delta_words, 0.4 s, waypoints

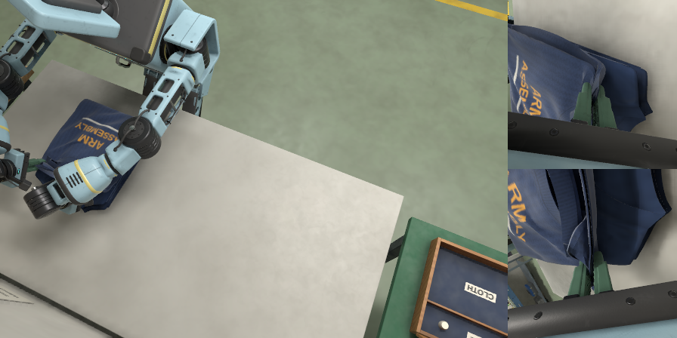R -716 1092 515, 24 81 54, -32 59 -74, 7. L -519 1089 429, 24 81 53, -33 58 -74, 5. Base. Camera 1980, 0 91 41, 100 0 0

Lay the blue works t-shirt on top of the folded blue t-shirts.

R right 0 tipaway 0 close 2 L down 1 near 2 tipaway 0 close 5 B500500500
